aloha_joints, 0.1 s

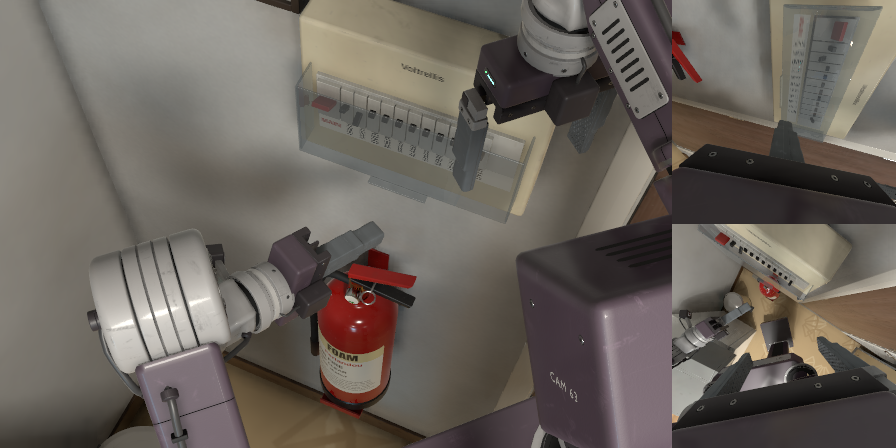R joints -5 -2 69 0 113 5, 301 -168 1616, 0 0 -100, 0 -100 0, 110. L joints -2 30 138 107 71 -82, 396 -60 1384, 30 -92 -26, 2 -26 96, 0. Torso joints 995. Camera -67 157 2241, 49 -18 -85, -36 -93 0
[-0.031, 0.531, 2.410, 1.865, 1.246, -1.436, 0.00, -0.082, -0.041, 1.211, -0.001, 1.970, 0.082, 1.00, 0.995]

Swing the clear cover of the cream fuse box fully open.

[-0.072, 0.828, 2.325, 1.995, 1.487, -1.622, 0.00, -0.081, -0.040, 1.211, 0.000, 1.971, 0.081, 1.00, 0.995]
